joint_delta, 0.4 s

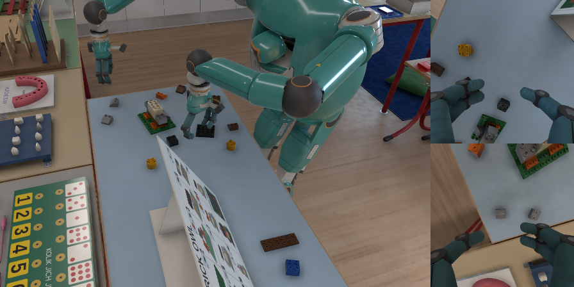R joints 83 73 -70 77 94 -82 -33, 550 -390 123, -1 1 -100, 56 83 0, 56, tips 0 -37 134, 12 36 136, -12 36 136. L joints 92 39 -74 101 -98 86 97, 441 29 102, 0 0 -100, 96 27 0, 56, tips 0 37 135, 12 -36 136, -12 -36 136. Torso joints 451. Base. Camera 934 747 804, -46 -60 -65, -80 59 3

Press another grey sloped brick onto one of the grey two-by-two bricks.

R449456467462479584491499t500500500i500500500m500500500 L500500500501500500501501t500500500i500499500m500500499 B500500500
